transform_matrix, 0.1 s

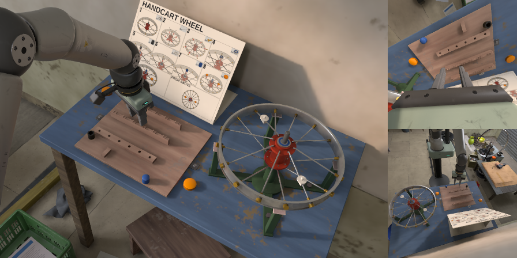R 620 85 146, 16 -5 -99, 32 95 0, 33. Camera 37 -334 916, 61 26 -75, 48 -87 9
matrix: -0.932 0.325 0.159 0.620 0.320 0.946 -0.053 0.085 -0.168 0.001 -0.986 0.146; gripper: 0.033

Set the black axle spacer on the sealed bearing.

matrix: -0.938 0.308 0.160 0.604 0.304 0.951 -0.050 0.134 -0.168 0.001 -0.986 0.121
